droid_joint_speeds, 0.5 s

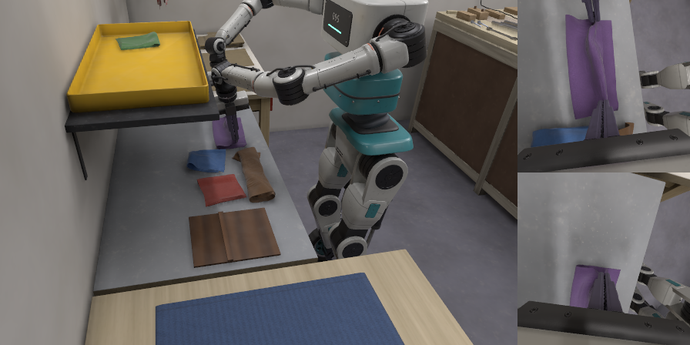R joints 91 54 -120 90 -77 63 -58, 432 -309 39, -14 14 -98, -99 2 15, 2. L joints 70 -5 -89 58 82 -79 -28, 443 -102 39, -15 -14 -98, -99 2 15, 2. Torso joints 403. Base. Camera 657 1172 756, -19 -80 -56, -97 22 1

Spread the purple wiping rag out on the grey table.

[-0.02, -0.03, 0.02, -0.06, 0.03, 0.02, -0.03, 1.00, 0.00, -0.02, 0.02, -0.08, 0.01, -0.01, -0.05, 1.00, 0.000, 0.000, 0.000, 0.000]
